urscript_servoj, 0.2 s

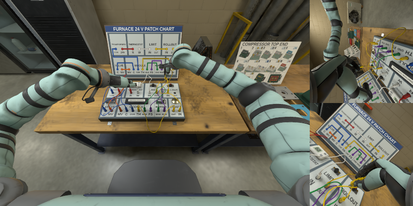R joints 72 37 -54 86 70 -84 83, 611 -67 197, 4 12 -99, 100 7 5, 4, tips 13 31 105, 20 46 105, 5 49 105. L joints 47 61 -31 129 84 -68 -17, 463 130 254, 66 -2 -75, 1 100 -1, 25, tips 13 -14 90, 13 -65 91, 5 -36 62. Torso joints 288. Base. Head 0 49. Camera 113 1 588, 59 0 -80, 0 -100 0
servoj([1.2567, 0.6460, -0.9489, 1.4959, 1.2176, -1.4722, 1.4436]) # right
rq_move(242) # right
set_thumb([0.013, 0.031, 0.105]) # right
set_index([0.020, 0.046, 0.105]) # right
set_middle([0.005, 0.049, 0.105]) # right
servoj([0.8128, 1.0692, -0.5424, 2.2519, 1.4665, -1.1891, -0.2924]) # left
rq_move(177) # left
set_thumb([0.013, -0.014, 0.090]) # left
set_index([0.013, -0.065, 0.091]) # left
set_middle([0.005, -0.036, 0.062]) # left
set_torso([0.288])
set_base([0.000, 0.000, 0.0000])
set_head([-0.0003, 0.8513])

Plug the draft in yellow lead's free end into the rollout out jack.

servoj([1.2195, 0.6825, -0.9643, 1.4791, 1.1070, -1.4317, 1.4230]) # right
rq_move(255) # right
set_thumb([0.015, 0.046, 0.099]) # right
set_index([0.018, 0.040, 0.103]) # right
set_middle([0.004, 0.042, 0.101]) # right
servoj([0.8687, 1.0713, -0.5833, 2.2534, 1.4450, -1.2825, -0.0598]) # left
rq_move(178) # left
set_base([0.000, 0.000, -0.0004])
set_head([0.0012, 0.8494])
